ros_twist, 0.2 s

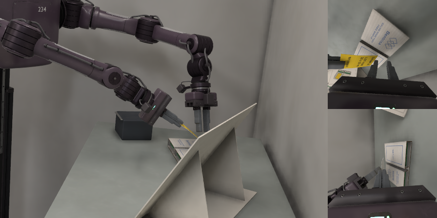R 637 207 123, 55 66 -51, -32 -40 -86, 0. L 675 300 96, 31 -16 -94, 20 97 -10, 25. Base. Camera 1617 -1197 617, -58 78 -26, 78 62 10

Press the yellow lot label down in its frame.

right_twist: {linear: {x: 0.161, y: 0.012, z: -0.073}, angular: {x: -0.01, y: 0.03, z: -0.03}}
right_gripper: {position: 0.000}
left_twist: {linear: {x: 0.000, y: 0.000, z: 0.000}, angular: {x: 0.00, y: 0.00, z: 0.00}}
left_gripper: {position: 0.025}
cmd_vel: {linear: {x: 0.000, y: 0.000}, angular: {z: 0.00}}
